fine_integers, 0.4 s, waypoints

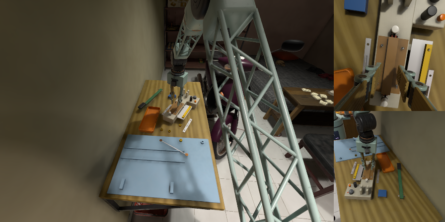R 875 216 119, 0 0 -100, -42 -91 0, 38. Camera 62 217 760, 73 6 -68, 9 -100 0
87471,21553,11900,-30681,6742,12,3811

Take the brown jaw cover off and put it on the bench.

87457,21542,8265,-30676,6723,10,3809
